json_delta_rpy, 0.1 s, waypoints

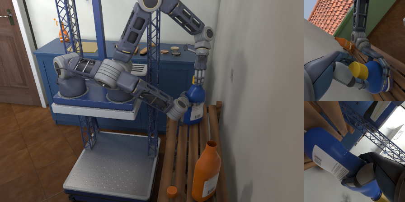R 195 515 133, -58 77 -26, -80 -60 0, 56, tips 13 6 105, 18 74 105, 3 76 105, -10 76 102. L 192 519 252, 0 0 -100, -100 2 0, 67, tips 13 1 104, 17 -79 105, 3 -79 105, -10 -79 102. Camera 1254 464 768, -84 -13 -52, -16 99 0

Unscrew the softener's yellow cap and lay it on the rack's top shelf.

{"right": {"position": {"x": 0.1, "y": 0.9, "z": 0.0}, "rotation": {"roll": 0.1, "pitch": -0.2, "yaw": 0.5}, "grip": 0.51, "thumb": {"thumb_x": 2.1, "thumb_y": 45.7, "thumb_z": -14.9}, "index": {"index_x": -1.1, "index_y": -27.3, "index_z": -4.7}, "middle": {"middle_x": 0.3, "middle_y": -15.6, "middle_z": -1.9}, "ring": {"ring_x": 0.4, "ring_y": -8.5, "ring_z": -0.1}}, "left": {"position": {"x": 0.4, "y": -0.1, "z": -0.8}, "rotation": {"roll": -0.1, "pitch": -0.1, "yaw": -12.2}, "thumb": {"thumb_x": -0.1, "thumb_y": 0.1, "thumb_z": -0.1}, "index": {"index_x": -0.1, "index_y": -0.1, "index_z": -0.1}, "middle": {"middle_x": 0.0, "middle_y": -0.2, "middle_z": 0.0}, "ring": {"ring_x": 0.3, "ring_y": -0.2, "ring_z": -0.5}}}
